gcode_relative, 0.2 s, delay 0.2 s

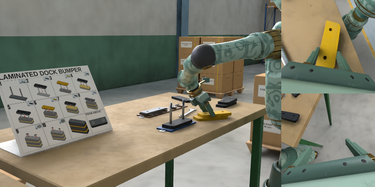R 408 -482 147, 44 37 -82, 64 -77 0, 110. L 335 262 31, -21 -53 -82, -93 37 -1, 55. Base. Camera -618 1566 403, 73 -66 -17, -67 -74 0

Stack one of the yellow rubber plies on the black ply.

T2 G91 G1 X0.7 Y11.2 Z26.6 A0.1 B0.0 C1.6 S47.6
